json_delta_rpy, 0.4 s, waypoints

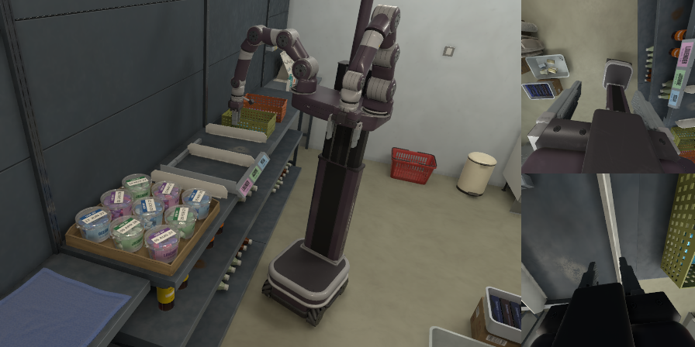R 106 -559 108, 1 1 -100, -92 -39 -1, 40. L 398 197 342, 0 0 -100, 0 -100 0, 94. Base. Camera 1664 713 905, -72 -49 -49, -60 79 9

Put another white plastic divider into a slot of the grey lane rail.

{"right": {"position": {"x": -16.8, "y": -7.7, "z": -2.0}, "rotation": {"roll": -0.2, "pitch": 0.5, "yaw": 0.0}}, "left": {"position": {"x": 0.7, "y": 1.1, "z": -0.7}}, "base": {"forward": 0.0, "left": -0.1, "turn_left": 0.0}}
